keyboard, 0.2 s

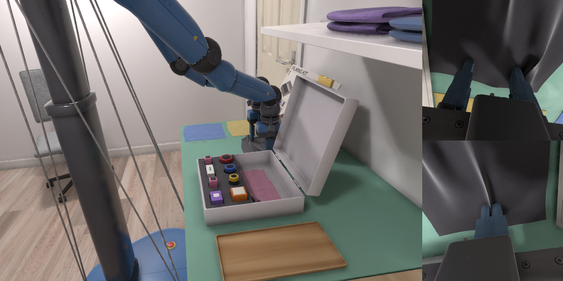R 192 504 932, 0 100 0, 100 0 6, 2. L 176 503 1072, -1 100 -1, -99 -1 -13, 50. Base. Camera 517, -3 43 90, 100 6 0

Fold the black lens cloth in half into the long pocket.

R> x2 L> f2 x5
